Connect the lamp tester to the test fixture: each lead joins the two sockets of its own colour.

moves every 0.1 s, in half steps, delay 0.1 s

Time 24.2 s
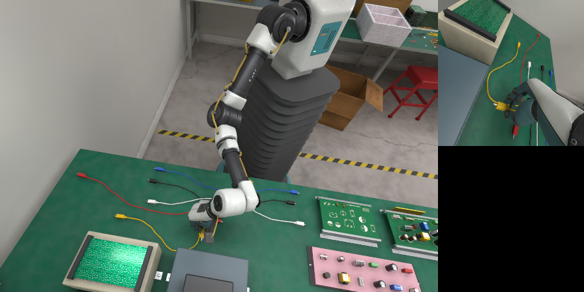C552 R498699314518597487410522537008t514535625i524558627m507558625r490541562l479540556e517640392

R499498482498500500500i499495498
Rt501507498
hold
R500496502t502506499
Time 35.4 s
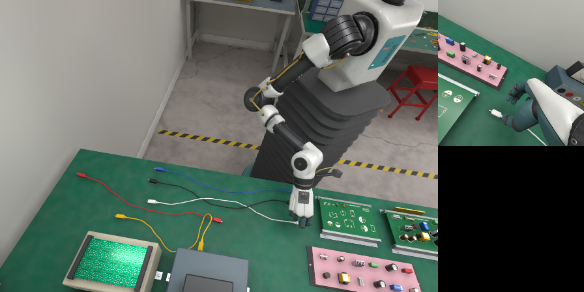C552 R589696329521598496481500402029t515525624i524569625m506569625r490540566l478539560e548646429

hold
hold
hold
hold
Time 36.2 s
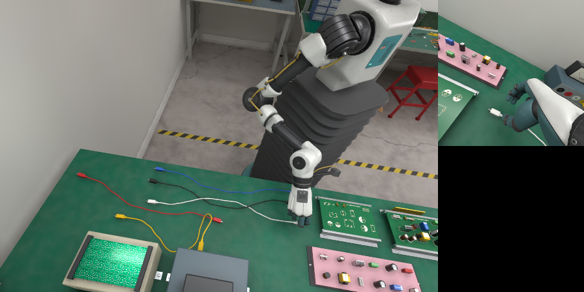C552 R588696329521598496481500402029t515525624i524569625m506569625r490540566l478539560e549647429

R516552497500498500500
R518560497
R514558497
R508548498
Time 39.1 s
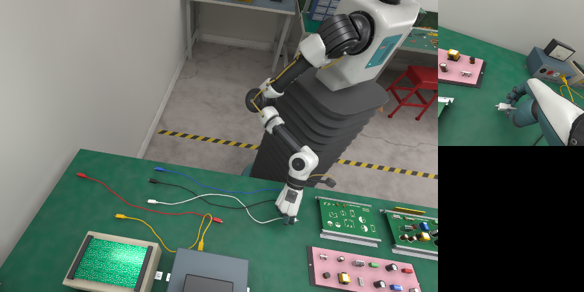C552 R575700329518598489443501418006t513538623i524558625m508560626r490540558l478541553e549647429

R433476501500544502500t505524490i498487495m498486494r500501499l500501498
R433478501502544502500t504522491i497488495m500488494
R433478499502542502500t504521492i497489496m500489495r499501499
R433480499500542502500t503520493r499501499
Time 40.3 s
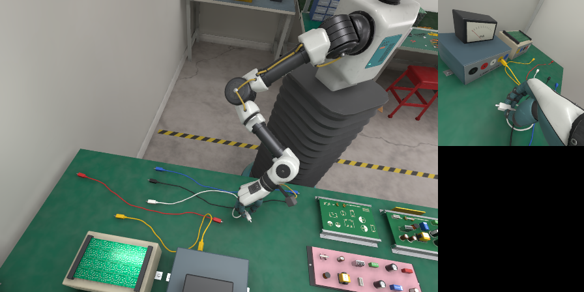C552 R534694330502598481401501490007t514536625i524558626m507558626r490543556l478542551e526626413

R433500499500544502500t502514495m499493497
R435500498502542502500i499493497
R438500496502540502500t502513496
R443502491502540502500t502515495i499492497
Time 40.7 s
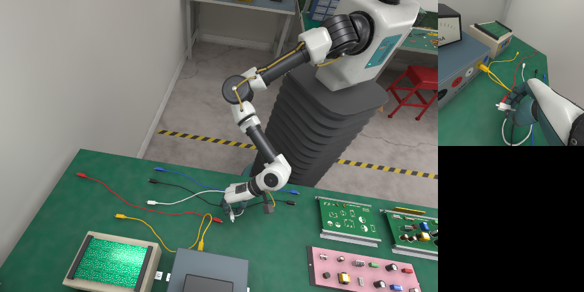C552 R520695330497598482402500519008t514536624i524558626m506558626r490543556l478542551e524622407

R460506485500532502500t502518494i498490497m500491496
R482508483500522500500t503519493
R496506489m500490495
R501500496500504500500t502519493
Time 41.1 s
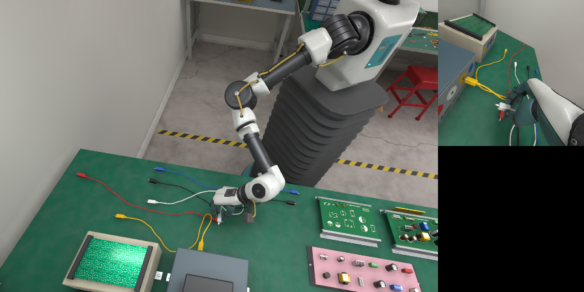C552 R513696327493598483407500538007t515536624i524558626m506558626r490543556l478542551e529627403

Rt502518494m499491496
R502496502
Rt502516495i498491497m499492497
R500498490502500502500
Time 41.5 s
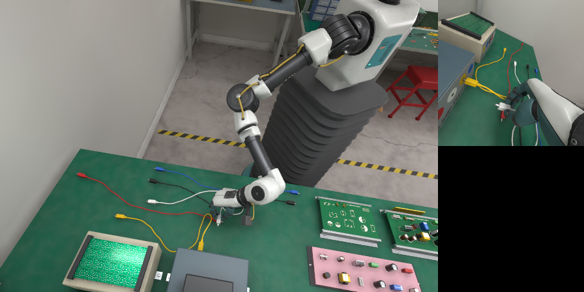C552 R513697327493598483408500538007t515536625i524558626m506558626r490543556l478542551e529627403

R496500470504498501500t502515495i498492497
R492500449508496500500t502514495
R487502433510496498500t501513496i498493498m500493497
R489502431508496498500
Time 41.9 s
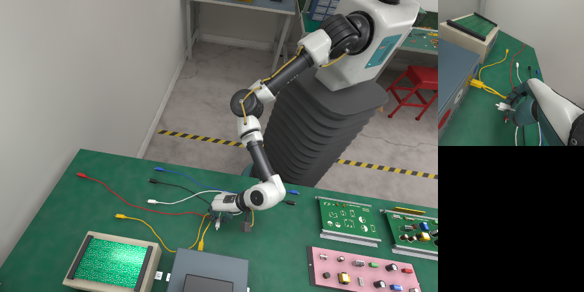C552 R511697321493599487407499537008t515536625i524558626m506558626r490543556l478542551e538634395

R493504442t502515495i498492497
R496502456t502516495i498491497m499492496
R496500466500500502500
R498498478t501513496i499493498m500493497
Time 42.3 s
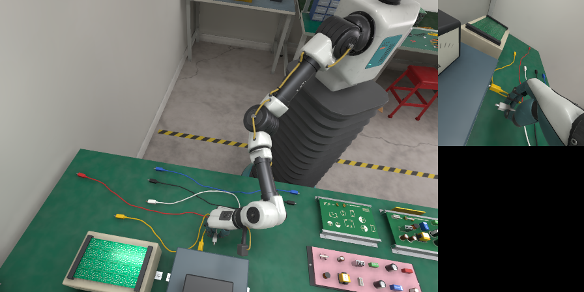C552 R509699310495599490407499536007t515535625i524558626m506558626r490543556l478542551e548637385

R500498490t501512497m500495498
hold
Rt501511497i499494498
Rt501510497i499495498m500496498r500500501
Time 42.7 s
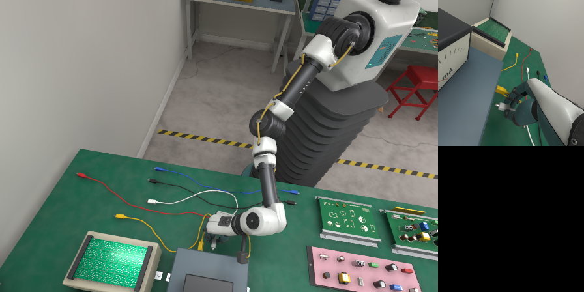C552 R509699308494599490407498536008t515535625i524558626m506558626r490543556l478542551e550637383

Rt501508497r500499502l501500501
R502496502t501507498i499496499m500497499r500499503l501499502
R502496498494498501500r500499503l501499503
R501496494486496501500t501511497i498494498m500495498r500499502
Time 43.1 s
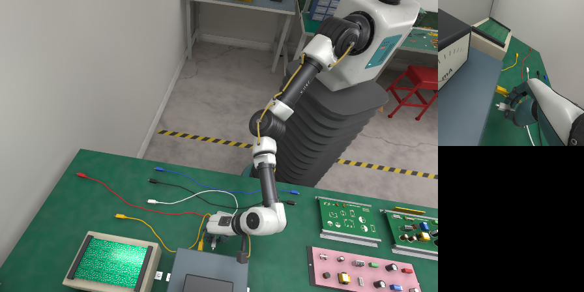C552 R509699308494599490407498536009t515535625i525559626m506558626r490542558l479541552e549637383

R498494488484498501500t501513496i498493497m500494497r500500499l500501500
R499494484488502502500t501512497l500501498
R501494482494506501500t501511497i499494498m500495498r500501498
R503498483498508500500t501513496i499493498m500494498r500501498
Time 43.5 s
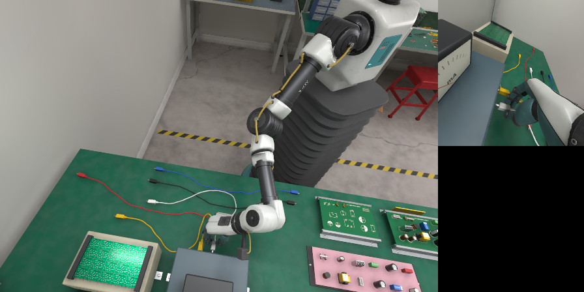C552 R508699305493598482407500535008t515535625i524558626m506558626r490542558l478542552e550637383

R504496487500506500500t501514496
Rt503514496i499494498
hold
R503496493t504512496l500500499
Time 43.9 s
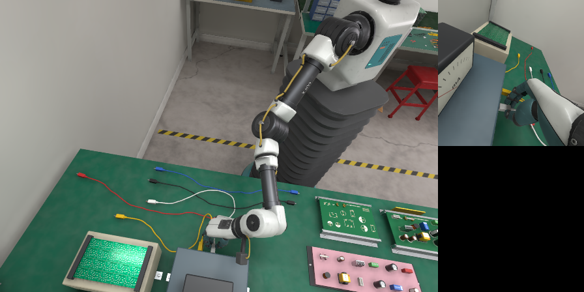C552 R508699303492598482408500539008t513536625i524558626m507559626r490543556l478542551e552637381

Rt503510497i499495498m499494497
Rt503509498i499496499m500495498l500500501
R503494493498500500500r500499501
R504492487500506500500t504512496i498494498m500493497
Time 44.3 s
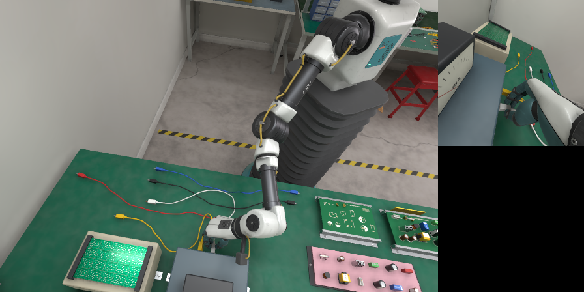C552 R508699303492598482408500539008t513536625i524558626m506559626r490543556l478542551e552637380

R504492481502512500500
R507492474502514500500t505509497i499495498m499493497
R507492474502512500500i499494498
R510492476500512500500t507513496i499492497m500489495
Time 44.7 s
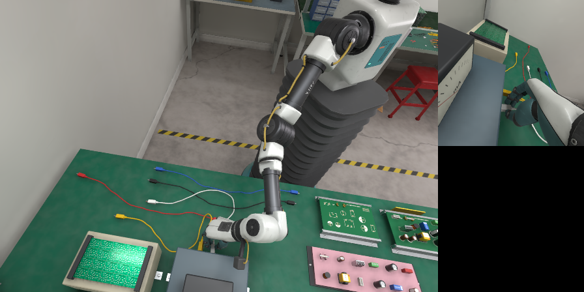C552 R508699302491599486411499546008t511537624i524559626m506562627r490542557l478542552e558635372

R510490478498510500500t505520493i498488496m500485494
R511492482498508500500t506525489i497485494m500482492r499501499
R509492484498504500500t507525489m500481492l500500499
R507494493496494501500t507524490m500481492
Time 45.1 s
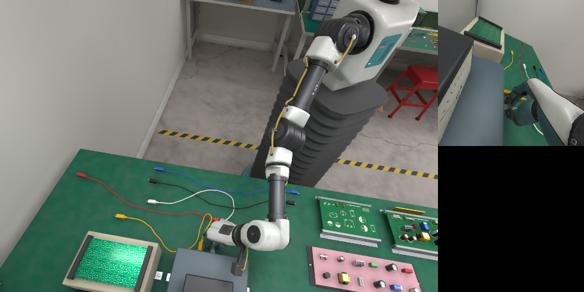C552 R508698301490599488415498553006t511539623i524559626m505563627r490543557l478542552e562632367

R504496501492484500500t507522491m500482492
R505496503r500500499
R506496499496492499500t506521491i497486495
Rt505521492m500484493
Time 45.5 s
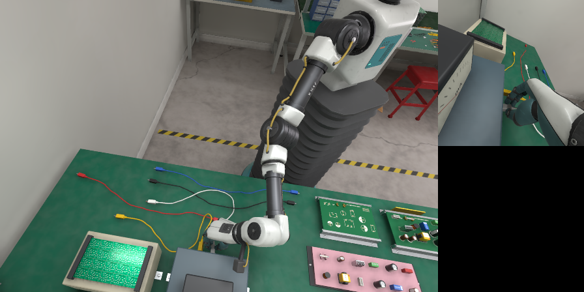C552 R508698302491598485412499547007t512539624i524559626m506562627r490543556l478542551e557635374

Rt505520492i498487495m500485493
Rt504519492
R507494493498504500500t504518493i498488496m499486494
R507494484500512500500t503517493
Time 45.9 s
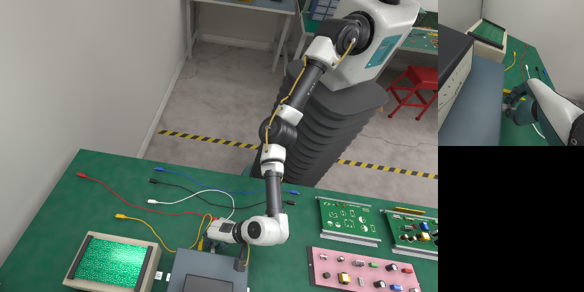C552 R508698302491598485412499547007t513538624i525559626m507562627r490543556l478542551e557635374

R506492478500518500500
R507492474500516500500t505517494
R509492474500512500500t506517494
R510492476500508500500t507519493i497488495m500483493
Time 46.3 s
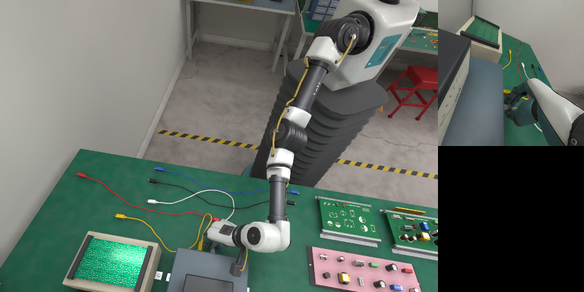C552 R508698301489599488417497556007t510539623i525558626m506563627r490543556l478542551e563631366

R510490478498504498500
R511492482498502498500e531442449
R511492486498502498500e528444454
R514490487t507519492i497487495m500481492e522458467
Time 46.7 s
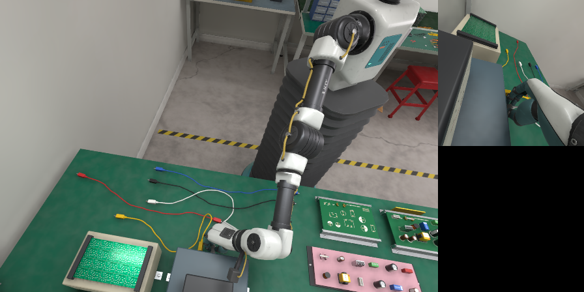C552 R508698300489599491421497561006t510541623i525559626m506565628r490543556l478542551e571619353

R510492486e498508509
R508494486492496502500e475552541
R510498490488494500500t507519492e463572562
R510498490486492501500e464558558
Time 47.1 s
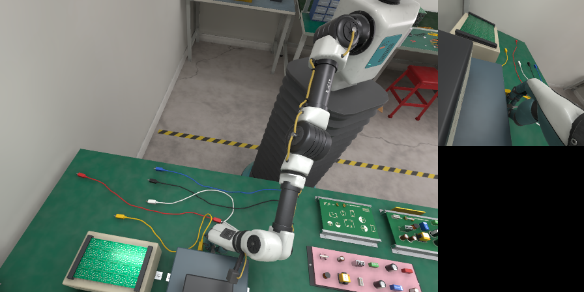C552 R509698300488599490421497561006t510541623i525559626m506565628r490543556l478542551e568626359

R510500490487492498500e473536542
R508502490490492500500
R509502494492490500500
R508498500498488498500
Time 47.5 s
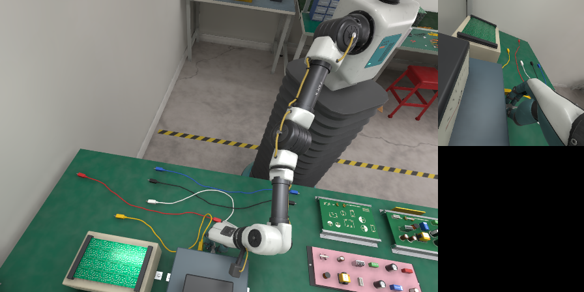C552 R509698300488598484419499558006t511541623i525559626m506564627r490543556l478542551e562632367

R507496505504488497500t506520491i496485495m500481492
hold
hold
Rt504519492i496486495m499484493
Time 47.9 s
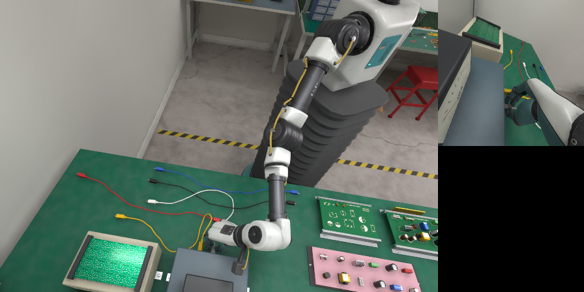C552 R509698301489598485416499554006t513540623i526560626m507563627r490543556l478542551e560634370

Rt503517493i496487495m499484494
Rt502514494i497489496m499487495
Rt501506498i499495499m500494498
Rt500499500i500501500m500501500
Rt500498500i500503500m500503500
Rt500495500i500505499m500504499
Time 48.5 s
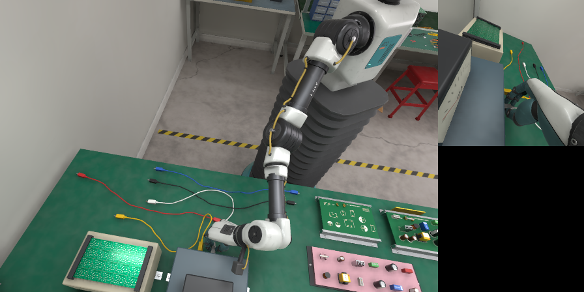C552 R509698301490598485416499554009t513539623i526561627m506565628r490543556l478542551e560634371

Rt501487501i500510499m500508498r500499504l501498502
Ri499508498m500507497l500499503
R503496504t502491501i497505499m500505498r500498507l501498506
Ri498500500m500498499
